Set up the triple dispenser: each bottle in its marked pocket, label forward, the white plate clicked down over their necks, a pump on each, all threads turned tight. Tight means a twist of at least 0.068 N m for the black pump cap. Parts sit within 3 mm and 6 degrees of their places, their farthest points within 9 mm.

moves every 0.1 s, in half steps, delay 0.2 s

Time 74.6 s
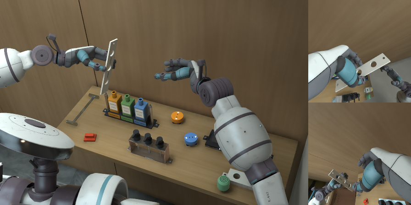C543 R491727535408518536540526588068t521514654i534602655m509602655e567758393 L437739562583515446450474417037t522472653i534415655m509415654e274738526

R416492551507506514500e501458572 L513496494495488489500
R418494546506504508500e499462573 L507498497497492493500
R427498537
R440498528 L502500499
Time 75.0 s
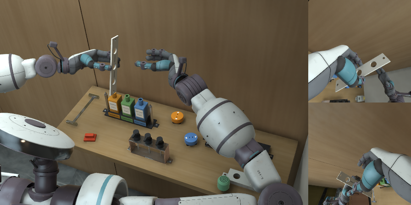C543 R474724549409502542541527587068t521514654i534602655m509602655e568749407 L442737560590502456458474413037t522472653i534415655m509415654e274731524

R458498520501500502500
R475498512
R487500506
hold
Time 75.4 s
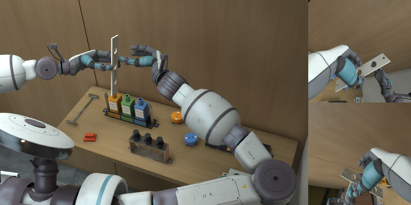C543 R461723555409500542541526588068t521514654i534602655m509602655e566743420 L442737560590500457459474413037t522472653i534415655m509415654e275729524

hold
R499500498
hold
hold
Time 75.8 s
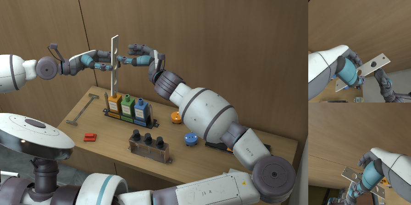C543 R459723556409499542541526588068t521514654i534602655m509602655e566742422 L442737560590500457459474413037t522472653i534415655m509415654e275729524

hold
R495502504
R488504508498500501500
R484506512
R482506513499502503500
